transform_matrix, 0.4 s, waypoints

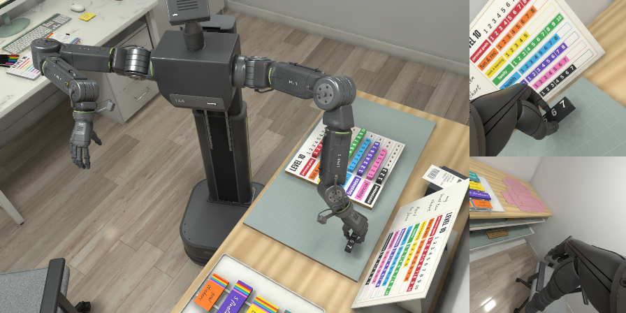R 420 -259 1124, 0 0 -100, 100 0 0, 81, tips 13 -10 103, 18 89 104, 3 90 105, -11 90 102, -24 88 86. L 441 572 877, 1 0 -100, -32 -95 0, 8, tips 13 -25 104, 13 -53 105, 6 -36 59, -8 -30 54, -17 -33 48. Base. Camera 1197 443 2099, -64 -19 -75, -21 97 -8
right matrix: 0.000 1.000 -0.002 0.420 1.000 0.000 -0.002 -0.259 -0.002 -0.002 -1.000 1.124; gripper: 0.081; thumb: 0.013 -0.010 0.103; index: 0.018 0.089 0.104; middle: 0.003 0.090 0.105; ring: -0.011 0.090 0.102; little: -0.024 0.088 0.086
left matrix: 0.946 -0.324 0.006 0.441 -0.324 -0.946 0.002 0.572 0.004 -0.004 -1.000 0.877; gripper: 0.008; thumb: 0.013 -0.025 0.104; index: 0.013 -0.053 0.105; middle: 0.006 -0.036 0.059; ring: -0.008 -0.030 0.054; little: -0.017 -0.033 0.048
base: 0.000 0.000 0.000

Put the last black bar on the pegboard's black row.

right matrix: 0.001 1.000 -0.002 0.420 1.000 -0.001 -0.002 -0.259 -0.002 -0.002 -1.000 1.124
left matrix: 0.990 0.138 0.000 0.391 0.138 -0.990 -0.003 0.520 0.000 0.003 -1.000 0.887; gripper: 0.000; thumb: 0.013 -0.031 0.102; index: 0.014 -0.047 0.104
